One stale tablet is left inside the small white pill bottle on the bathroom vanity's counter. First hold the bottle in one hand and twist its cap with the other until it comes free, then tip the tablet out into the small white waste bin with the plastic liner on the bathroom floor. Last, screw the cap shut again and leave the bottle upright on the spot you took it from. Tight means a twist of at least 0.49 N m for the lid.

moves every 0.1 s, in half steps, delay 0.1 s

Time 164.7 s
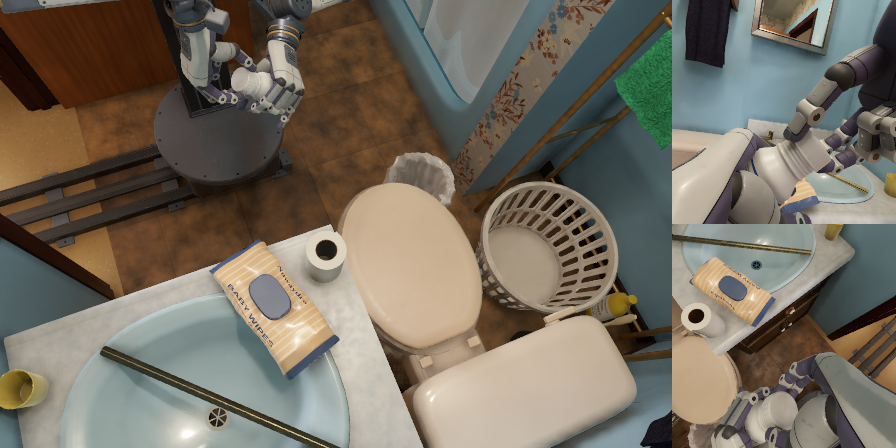C570 R472682378561576523447560441035t514521624i524571625m506571625r490543556l478542551e377624365 L477700372447552433444538574012t518492625i520461615m505470595r491475591l463433613e533718484

R479474493 L508504502499498502500t499486502m500504491r501504492
R485480494 L520508506499494506500
R492488498 L539518512500488513500
L559526518499482520500t497497499
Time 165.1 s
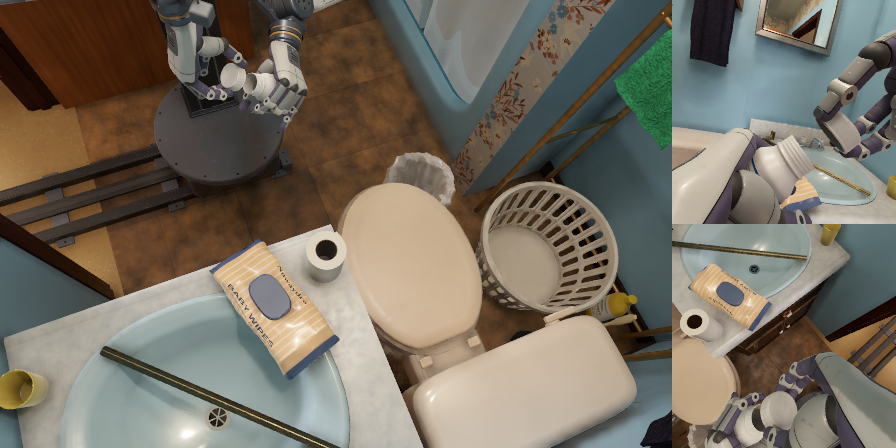C570 R468678376561576523447561441035t516521624i524571625m506570625r490543556l478542551e373623365 L479701373447551432442537572012t518492626i520460616m505469595r492475592l463433613e533718486

L576536523498478524500t497498498
L587540529496474528500e473506588
L591542529497472530500t498495500i500504498
L593544530496470532500t498493501i500503499
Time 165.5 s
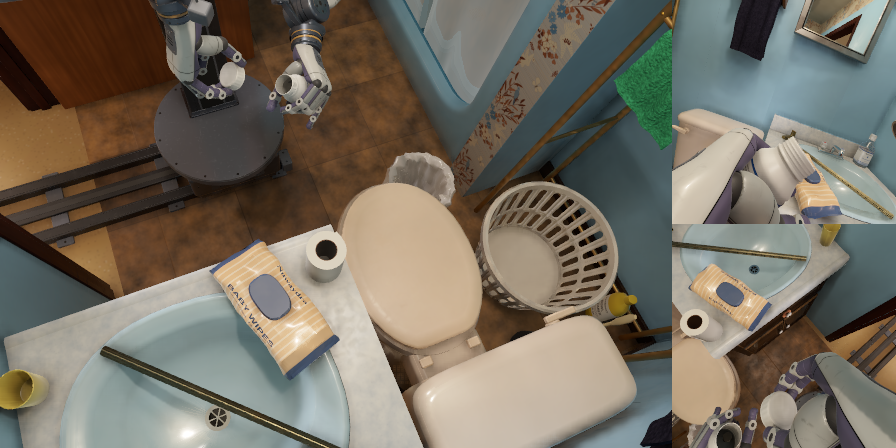C570 R468678376561576523447561441035t516521624i524571625m506570625r490543556l478542551e372623366 L494707377450541423426527562012t517492624i520462615m505470595r492475592l463433613e529720500

L593544530496470532500t499490502
L593544530497470530500
L591542529497472530500e452508547
L591544529496472532500e455506537
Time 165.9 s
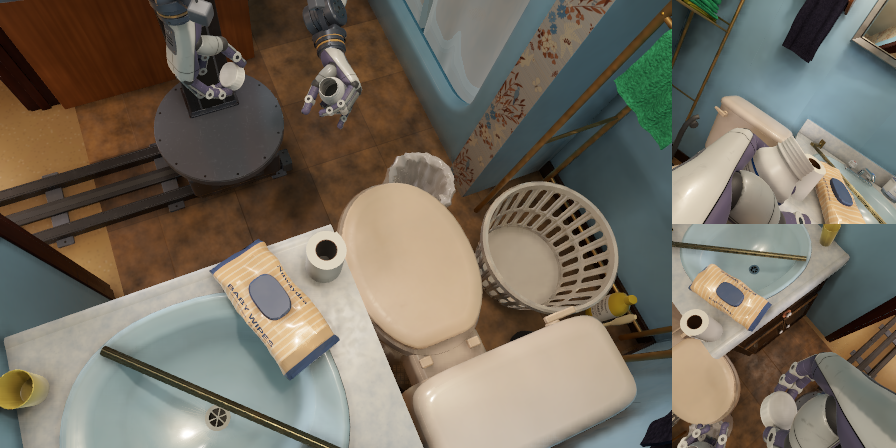C570 R468678376561576523447561441035t516521624i524571625m506570625r490543556l478542551e372623366 L512715382459529414412511546013t517491625i520459617m505470595r492475592l463433613e520722514

Rt502537487m500484494 L591544529496472532500e455508528
L591544529497470530500e456510519
L590546531497470530500e461510513
L589548532497472530500
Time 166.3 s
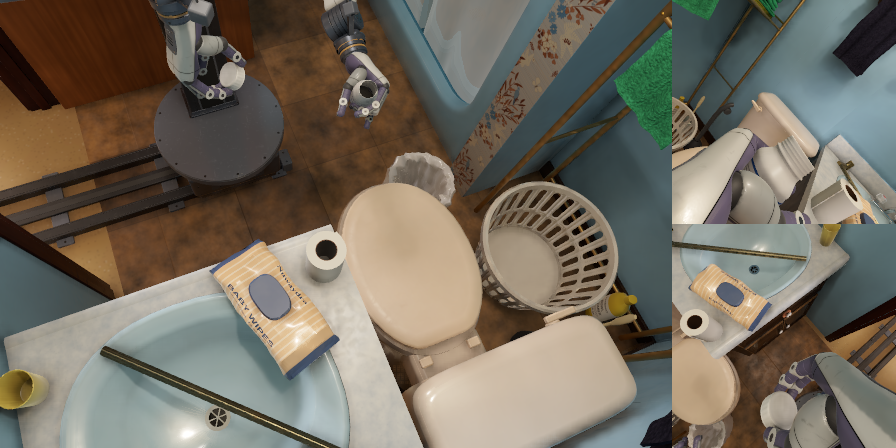C570 R468678376561576523447561441035t515521624i524571625m506570625r490543556l478542551e372623366 L532724388472519406404490527012t517491625i520459617m505470595r492475592l463433613e510723521

L588556539497472530500
L588560543497472530500
L585568548497472530500
L584572550498472529500
